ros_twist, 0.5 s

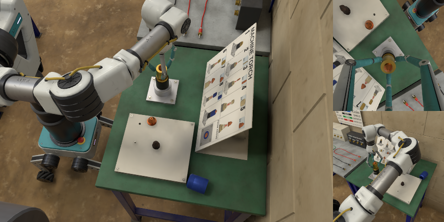R 543 35 983, 0 0 -100, -32 95 0, 44, tips 0 -28 199, 25 14 199, -25 15 199. Camera 670 -634 1912, -8 47 -88, 99 13 -2

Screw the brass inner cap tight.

twist: {linear: {x: 0.001, y: 0.001, z: -0.001}, angular: {x: 0.01, y: 0.01, z: 2.03}}
gripper: {position: 0.049}
thumb: {thumb_x: 0.000, thumb_y: 0.000, thumb_z: 0.000}
index: {index_x: 0.000, index_y: 0.000, index_z: 0.000}
middle: {middle_x: 0.003, middle_y: -0.002, middle_z: 0.000}
